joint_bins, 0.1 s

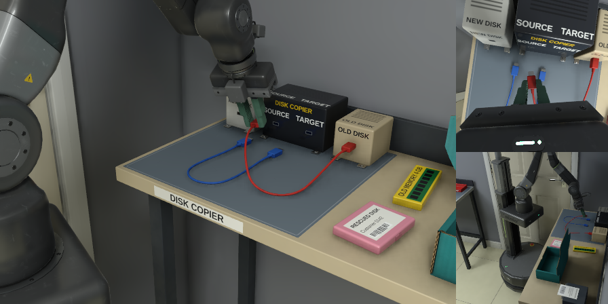R joints -21 35 101 -6 21 -7, 562 114 76, 37 10 -92, 53 -84 12, 17. Torso joints 464. Camera -3 -680 454, 49 77 -42, 85 -53 0

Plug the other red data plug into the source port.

127 133 122 133 128 140 0 128
